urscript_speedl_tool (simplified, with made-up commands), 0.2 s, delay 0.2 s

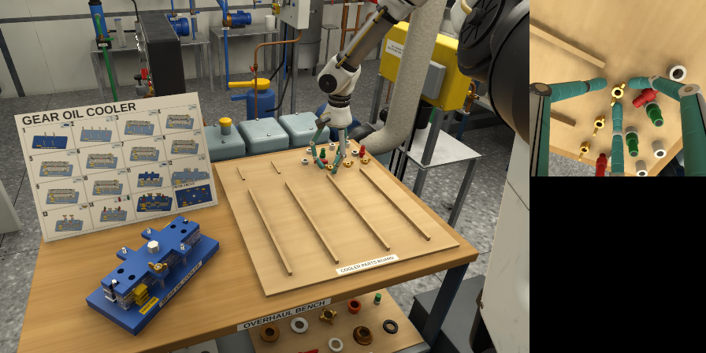R 202 611 954, -1 100 0, -27 0 96, 34, tips 0 -24 199, 20 11 199, -21 12 199. Base. Camera 1483, 0 56 83, 100 -1 0

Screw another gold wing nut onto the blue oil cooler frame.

speedl(in_tool([0.000, 0.000, 0.000, 0.00, 0.00, 0.00]), a=5)
rq_move(221)
set_thumb([0.000, 0.011, 0.000])
set_index([-0.009, -0.005, 0.000])
set_middle([0.005, -0.004, 0.000])
set_base([0.000, 0.000, 0.00])
